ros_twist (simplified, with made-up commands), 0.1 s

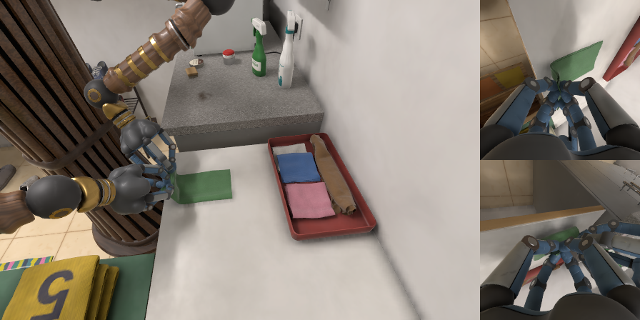R 462 -156 882, 19 68 -71, 12 70 71, 4, tips 0 -13 176, 9 -2 173, 1 11 174, -11 3 174. L 437 -94 884, 61 -14 -78, 41 90 16, 2, tips 0 11 177, 13 -3 177, 1 -11 175, -11 1 176. Base. Camera 834 -444 1419, -26 62 -74, 94 33 -5

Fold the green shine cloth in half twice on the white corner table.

right_twist: {linear: {x: 0.060, y: 0.024, z: 0.049}, angular: {x: -0.17, y: 0.46, z: -0.04}}
right_gripper: {position: 0.000}
right_thumb: {thumb_x: 0.000, thumb_y: 0.000, thumb_z: 0.000}
right_index: {index_x: 0.000, index_y: 0.000, index_z: 0.000}
right_middle: {middle_x: 0.000, middle_y: 0.000, middle_z: 0.000}
right_ring: {ring_x: 0.000, ring_y: 0.000, ring_z: 0.000}
left_twist: {linear: {x: 0.065, y: 0.026, z: 0.046}, angular: {x: -0.19, y: 0.49, z: 0.00}}
left_gripper: {position: 0.000}
left_thumb: {thumb_x: 0.000, thumb_y: 0.000, thumb_z: 0.000}
left_index: {index_x: 0.000, index_y: 0.000, index_z: 0.000}
left_middle: {middle_x: 0.000, middle_y: 0.000, middle_z: 0.000}
left_ring: {ring_x: 0.000, ring_y: 0.000, ring_z: 0.000}
cmd_vel: {linear: {x: 0.000, y: 0.000}, angular: {z: 0.00}}
